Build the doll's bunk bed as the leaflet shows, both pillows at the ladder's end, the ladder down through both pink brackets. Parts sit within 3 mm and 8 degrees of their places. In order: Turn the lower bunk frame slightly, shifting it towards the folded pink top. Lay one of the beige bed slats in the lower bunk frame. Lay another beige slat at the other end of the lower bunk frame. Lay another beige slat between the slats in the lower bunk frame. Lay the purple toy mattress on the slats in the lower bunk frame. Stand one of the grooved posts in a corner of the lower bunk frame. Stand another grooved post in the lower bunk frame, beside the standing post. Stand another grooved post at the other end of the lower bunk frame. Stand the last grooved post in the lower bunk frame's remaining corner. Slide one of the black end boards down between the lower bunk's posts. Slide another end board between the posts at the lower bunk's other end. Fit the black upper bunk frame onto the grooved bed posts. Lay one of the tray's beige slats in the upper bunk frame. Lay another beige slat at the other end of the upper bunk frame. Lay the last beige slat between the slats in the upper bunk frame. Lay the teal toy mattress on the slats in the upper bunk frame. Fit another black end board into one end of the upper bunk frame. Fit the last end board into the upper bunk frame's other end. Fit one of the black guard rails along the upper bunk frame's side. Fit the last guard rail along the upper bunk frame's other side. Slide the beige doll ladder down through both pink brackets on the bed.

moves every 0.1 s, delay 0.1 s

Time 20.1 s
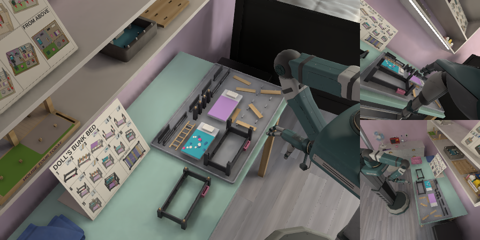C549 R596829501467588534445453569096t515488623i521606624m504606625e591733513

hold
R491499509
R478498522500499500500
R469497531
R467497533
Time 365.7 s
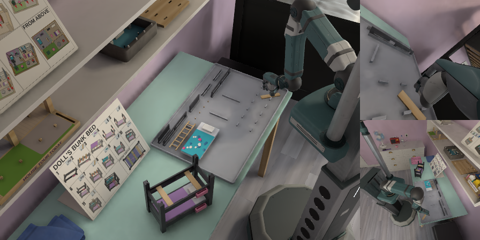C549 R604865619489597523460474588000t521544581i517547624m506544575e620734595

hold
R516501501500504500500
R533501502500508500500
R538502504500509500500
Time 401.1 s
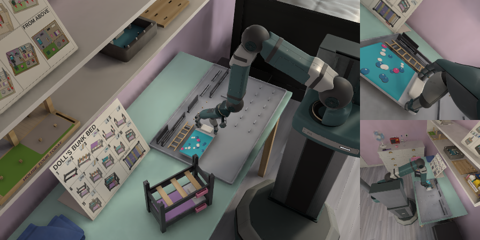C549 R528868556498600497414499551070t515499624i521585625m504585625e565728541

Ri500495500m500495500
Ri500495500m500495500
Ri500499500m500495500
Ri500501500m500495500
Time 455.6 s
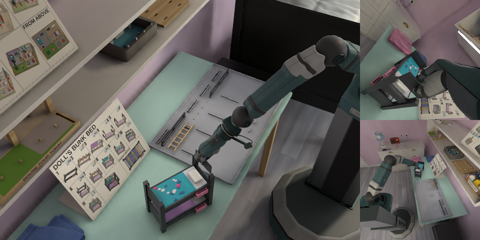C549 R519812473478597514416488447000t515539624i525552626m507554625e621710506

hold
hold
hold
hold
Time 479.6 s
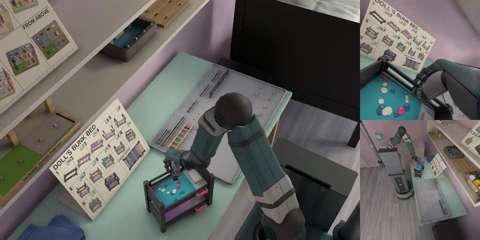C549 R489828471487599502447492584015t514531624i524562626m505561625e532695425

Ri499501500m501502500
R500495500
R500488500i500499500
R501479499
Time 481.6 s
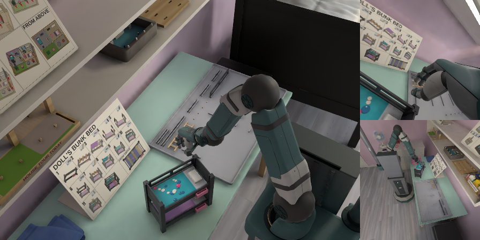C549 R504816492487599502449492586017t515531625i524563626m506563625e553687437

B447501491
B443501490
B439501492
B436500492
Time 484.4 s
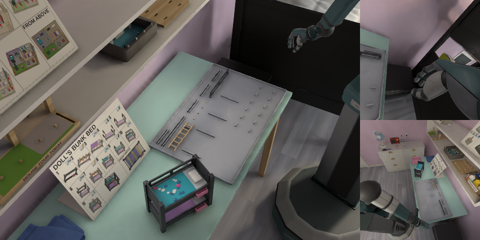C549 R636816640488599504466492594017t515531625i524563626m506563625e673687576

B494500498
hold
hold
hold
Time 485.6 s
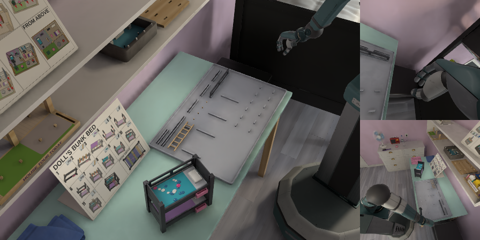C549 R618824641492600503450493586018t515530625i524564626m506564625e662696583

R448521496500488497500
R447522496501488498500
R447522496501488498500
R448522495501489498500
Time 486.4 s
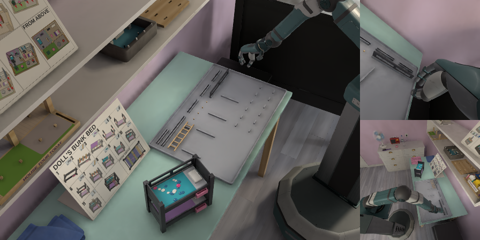C549 R575843639500600503424498565019t515530625i524564626m506564625e638720586

R448522496502490498500
R449522496502491498500
R453522496501492498500
R466526497501494499500
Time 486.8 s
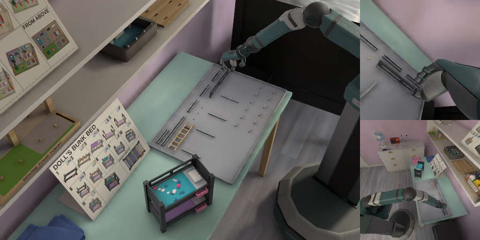C549 R554853638504600505416501554019t515530625i524564626m506564625e628738585

R481528498501497500500
R492519499
hold
hold
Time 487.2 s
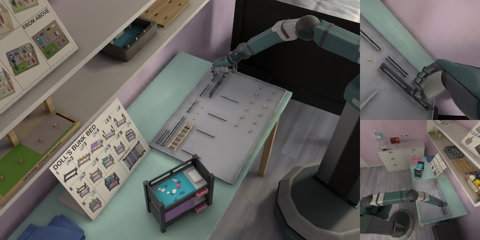C549 R548861638504600506414501551019t515530625i524564626m506564625e626749585

hold
R500508498
R501515497500499500500
R500516498
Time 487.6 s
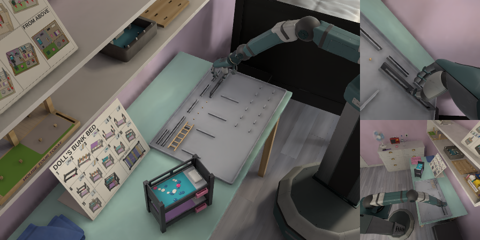C549 R549864637504600506414500551019t515530625i524564626m506564625e626751585

R500513500
R500507500
hold
R500500500
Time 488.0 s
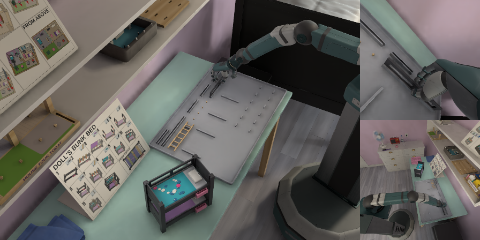C549 R549867637504600506414500551019t515530625i524564626m506564625e625754585

Rt500506500i500494500m500495500
hold
Rt500506500i500494500m500495500
Rt500506500i500494500m500495500
Rt500506500i500494500m500495500
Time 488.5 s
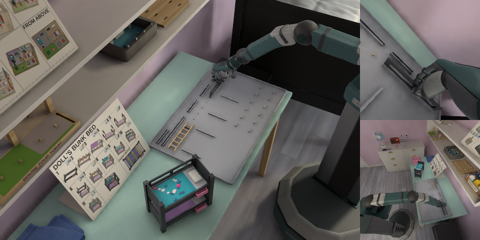C549 R549868637504600506414500551007t515536625i524558626m506559625e625754585

Rt500506500i500494500m500495500
Rt500501499i499498499m500495500
R500500500t500508497i498495498m500498498
Rt501517494i498492497m500495497
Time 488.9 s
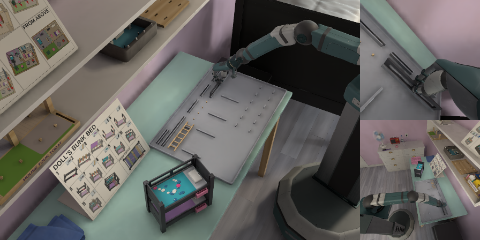C549 R549867637504600506414500551002t515537625i524554626m506554626e625754585

Rt502524491i498490496m499493495
R500499500t503524490i497489495m499491495
R500493500i496488495
R500486500t502522491
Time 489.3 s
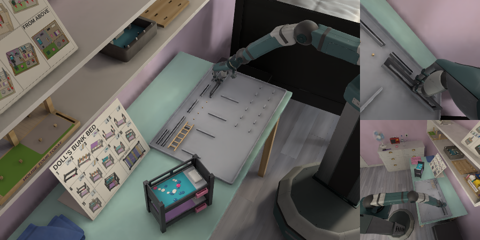C549 R549867637504600506414500551000t515540625i524554626m506555625e626753585

R500478500
R500471500500500500500
R500463500
R500458500
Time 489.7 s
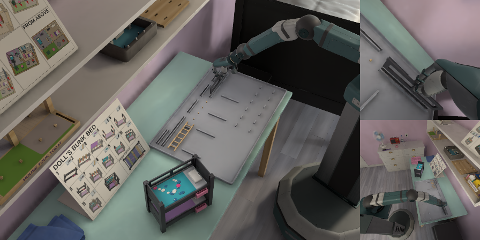C549 R548857637504600506414500551000t515540625i523555626m506555625e627743584

R500457499
R501457499
R500456500
R500456500
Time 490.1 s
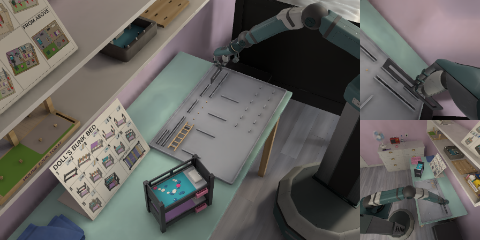C549 R549838637503600506414500551000t515540625i523554626m506555625e630728582

R500457500
R500457500
R500456500
R500459500
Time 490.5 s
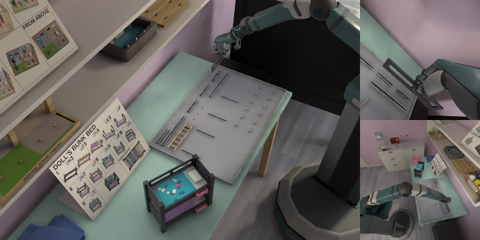C549 R548819637503600506414500551000t515540625i523554626m506555625e634717579

R500475500
R500492500
hold
hold
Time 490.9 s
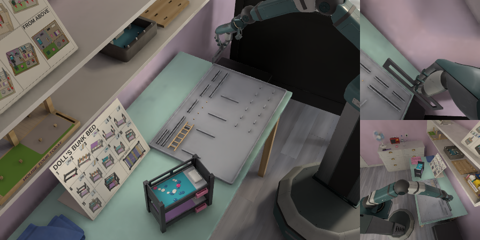C549 R549810637504600506414500551000t515540625i523554626m506555625e636714578

hold
B505500503
B514500507
B524500513
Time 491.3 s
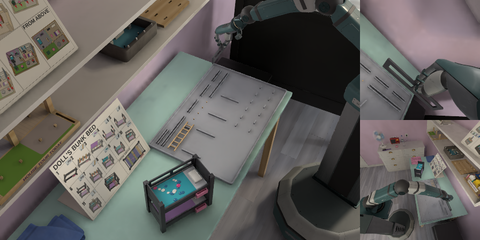C549 R547810636503600506414500550000t515540625i523554626m506555625e634714575

B533501519
B542501524
B550501526
R499500499 B556501529
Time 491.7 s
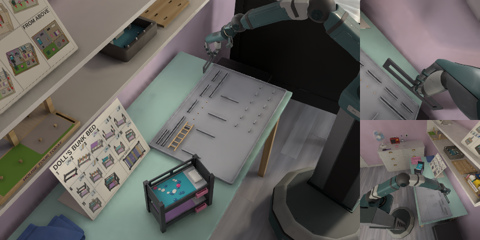C549 R531810615503600506411500545000t515540625i523554626m506555625e620714558

B561502534
B565502537
R500499499 B568502537
B569502537
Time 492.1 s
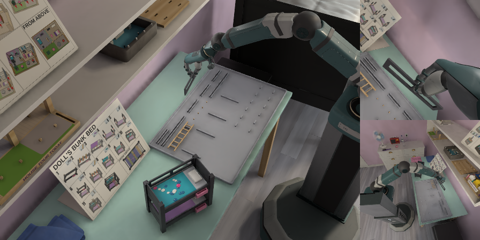C549 R506810577503600506407500536000t515540625i523554626m506555625e600714529

B568503537
B566502536
B563502533
B558502531
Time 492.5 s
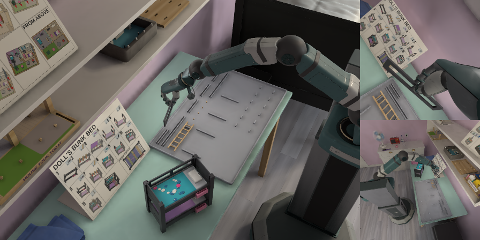C549 R484810534502600507403500525000t515540625i523554626m506555625e582714496

B552502528
B545501523
B536501519
R501500501 B527501514
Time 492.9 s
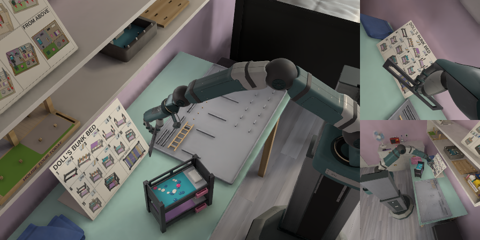C549 R470810500501600507401500517000t515540625i523554626m506555625e572714473

R501500502 B517501509
B508500503
B505500499
B509500496
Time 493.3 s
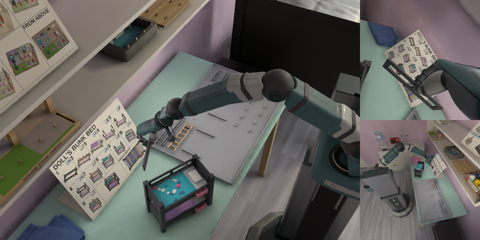C549 R467810490501600507401500515000t515540625i523554626m506555625e570714467

B518500493
B527500490
B534500487
B541500483
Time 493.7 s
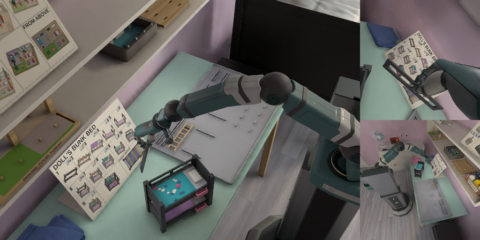C549 R464810486501600507401500517000t515540625i523554626m506555625e566714459

B547499480
B554499478
R500500500 B559499478
B563499477
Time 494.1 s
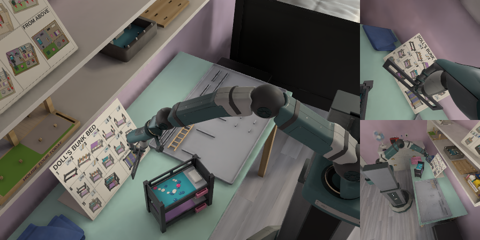C549 R456810477502600507403500523000t515540625i523554626m506555625e556714444

B566499474
B569498473
B571498472
B572498474
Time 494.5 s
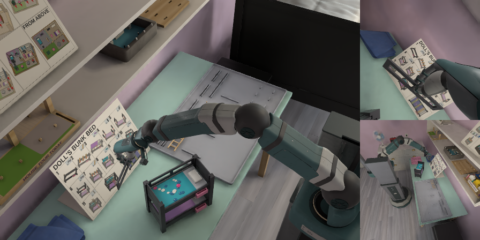C549 R445810467502600507405500530000t515540625i523554626m506555625e541714425

B571498474
B570498474
B567499475
B565499477
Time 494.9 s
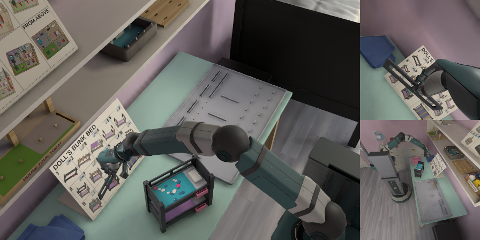C549 R432810455503600507407500538000t515540625i523554626m506555625e525714406

Ri499489495m499490495 B561499477
B556499478
B550499481
Ri497491497 B544499483
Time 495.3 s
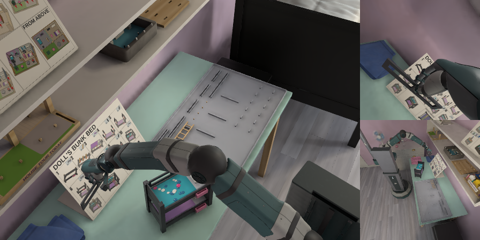C549 R420810446503600506410500544000t515540625i525554625m506555625e511714392

R500500499 B537499486
B530499489
B522500493
R501499501i498489496 B514500496
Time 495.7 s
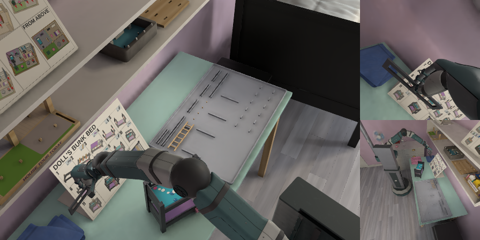C549 R414810442504600506412500548000t515540625i524555626m506555625e502714385

hold
hold
hold
hold
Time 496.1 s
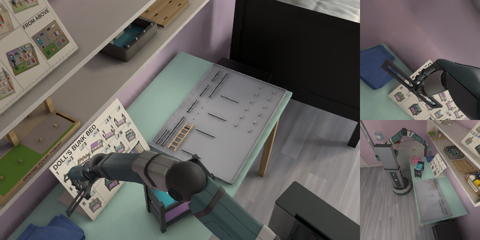C549 R413810441504600506412500548000t515540625i526554626m506555625e502714384

R499500499
hold
hold
R521500502500502500500
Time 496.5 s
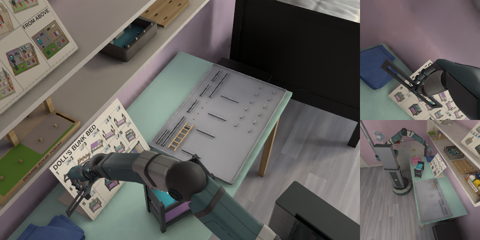C549 R412810441504600506412500548000t515540625i526554626m506555625e501714384

R541500503500505501500
R551499504500506501500
R551499505500506500500
R549500505500506500500t504521491
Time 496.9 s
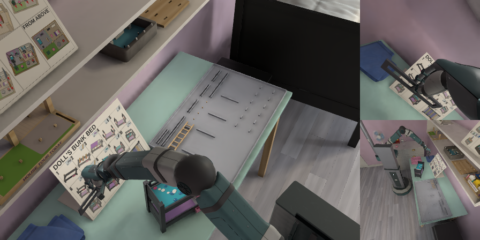C549 R429810442503600506416499554000t515540625i526554626m506555625e511703383

R549500505500506500500
R551500505500507500500
R551500506500507500500
R550500506500507500500
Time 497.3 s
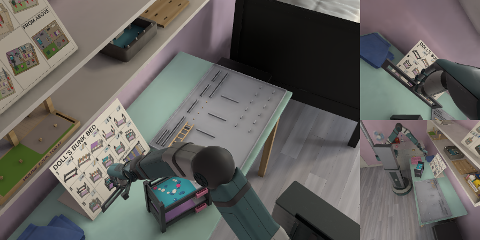C549 R450810443502600506422498562000t515540625i526554626m506555625e521695382

R550500506500508500500
R550500505500508500500
R550500505500508500500
R551500506500509500500
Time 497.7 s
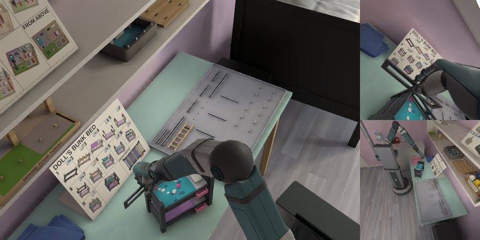C549 R472810445502600507429497571000t515540625i526554626m506555625e531689381

R551500506500509500500
R550501506500509500500
R548502506500509500500
R540509505500508500500
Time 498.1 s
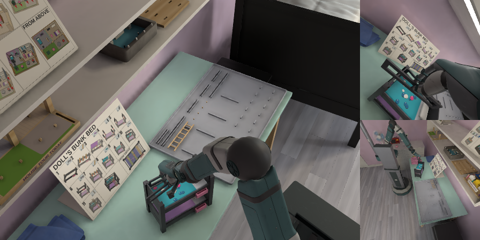C549 R493810446502600507440496580000t515540625i526554626m506555625e539685380

R530514504500506500500
R517511503
R507504502500501500500
hold
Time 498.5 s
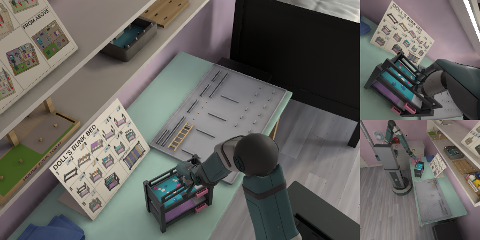C549 R503814447503600507446496584000t515540625i526554626m506555625e540686383

R501499500500500500500
hold
R502501501500502501500
R503501502500504503500
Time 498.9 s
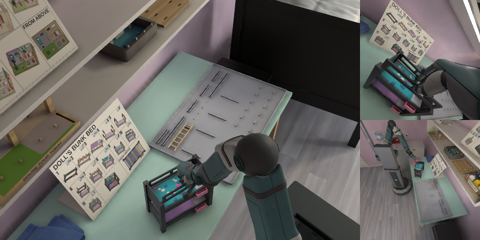C549 R503814447503600507447495585000t515540625i526554626m506555625e541686383

R502501501
R500501500500501501500
R500500500
hold
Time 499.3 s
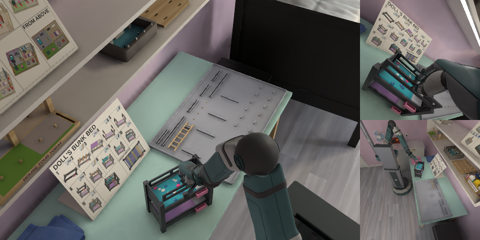C549 R504815448500600507450494586000t515540625i526554626m506555625e541686384

hold
R499501500
Ri496489496
R499502500
R499503500
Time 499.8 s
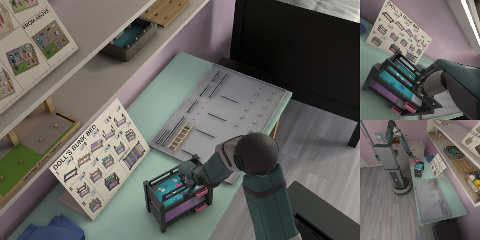C549 R503815448500600507450494586000t515540625i525554626m506555625e541687384

R500504500
R500504500
hold
hold
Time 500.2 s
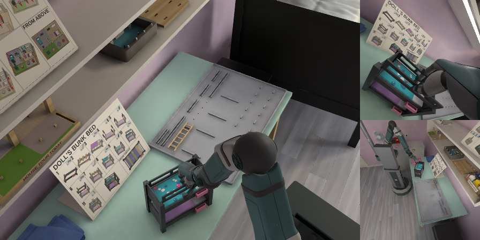C549 R503817448500600507450494586000t515540625i525554626m506555625e540688385

Rt504521492i496488495
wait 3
R499500500
R499500500500501501500
R499500500
R499500499500500500500
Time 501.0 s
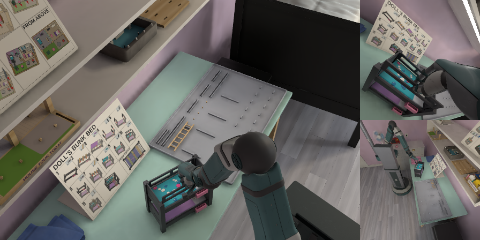C549 R503817448499600507451494587000t515540625i523554626m506555625e540688385

R500500499
hold
hold
R500501500
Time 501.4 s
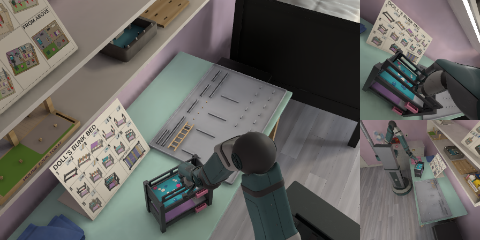C549 R503817448500600507450494586000t515540625i523554626m506555625e540688385

R500502500
hold
hold
hold
R500498500
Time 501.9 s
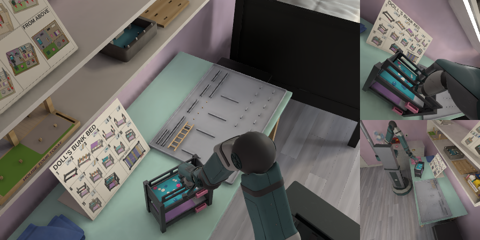C549 R503817448500600507450494587000t515540625i523554626m506555625e540688386

R501497500500499499500
R501499500
R500502500
R500504501
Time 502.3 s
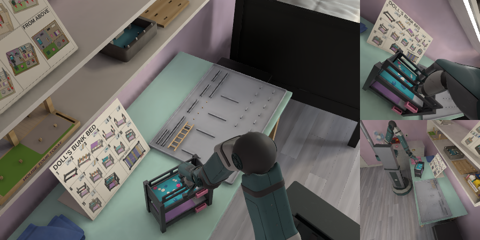C549 R503817448500600507449494586000t515540625i523554626m506555625e540688385

R500504501
R500502500
hold
hold
R500507500
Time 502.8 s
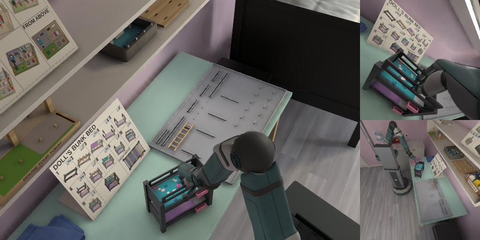C549 R503818448500600507449494586000t515540625i523554626m506555625e539688386

R500515500
R500518500
R500517500
R500513500
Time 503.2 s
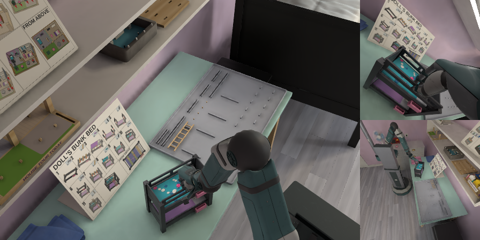C549 R503824448501600507449495586000t515540625i523554626m506555625e537693391

R500509500
R500505500
hold
hold
